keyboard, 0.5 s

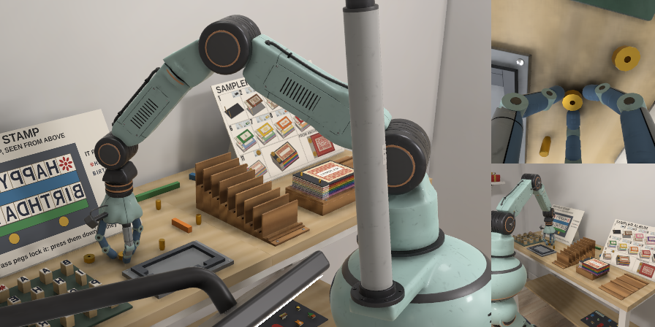R -270 805 1444, 0 100 0, -44 0 90, 28, tips 0 -21 147, 20 11 147, -19 11 147. Base. Camera 821, 0 38 93, 100 -1 0

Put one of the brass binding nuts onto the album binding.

> x22 thumb 0 7 -1 index -8 -4 -2 middle 7 -4 -2
